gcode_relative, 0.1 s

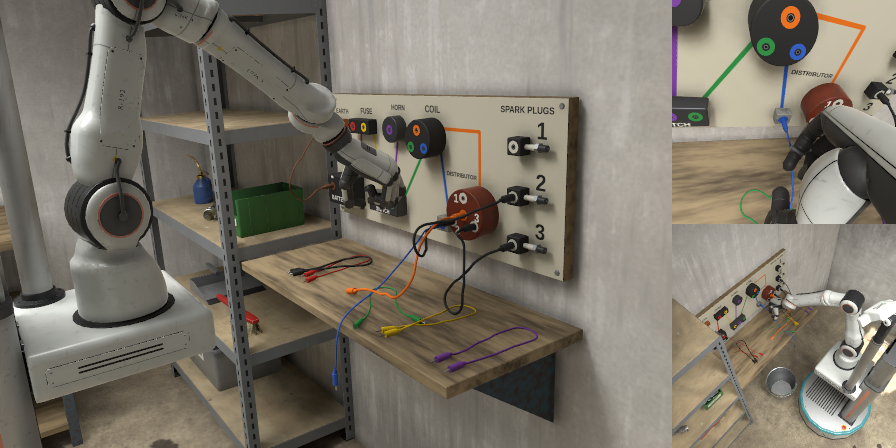R 650 80 977, 10 29 -95, 85 -52 -7, 12, tips 24 43 154, 24 91 157, 9 62 105, -14 57 94, -30 55 85. Base. Camera -118 -1049 1315, 49 83 -26, 85 -52 -7

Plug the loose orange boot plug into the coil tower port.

G91 G1 X-5.7 Y1.9 Z-17.6 A-0.7 B-0.6 C3.9 S12.4
